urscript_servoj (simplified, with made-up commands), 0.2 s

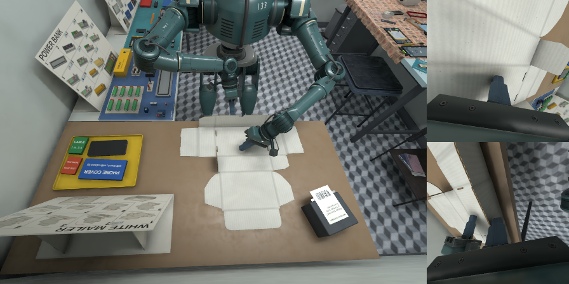R joints 87 27 -108 129 -135 77 23, 379 -33 66, 48 16 -86, -88 6 -48, 0. L joints 69 24 -84 75 -84 57 -137, 524 2 15, 2 -56 -83, 1 -83 56, 0. Torso joints 362. Base. Camera 919 -166 726, -51 5 -86, 4 100 4
right: servoj([1.5262, 0.4696, -1.8847, 2.2548, -2.3594, 1.3383, 0.3947])
right: rq_move(255)
left: servoj([1.2001, 0.4203, -1.4671, 1.3107, -1.4689, 0.9871, -2.3875])
left: rq_move(255)
set_torso([0.362])
set_base([0.000, 0.000, 0.0000])

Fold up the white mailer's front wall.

right: servoj([1.5365, 0.4838, -1.8689, 2.1486, -2.2758, 1.2596, 0.2839])
left: servoj([1.1848, 0.4043, -1.4792, 1.2851, -1.4699, 0.9902, -2.3968])
set_torso([0.360])
set_base([0.000, 0.000, -0.0001])
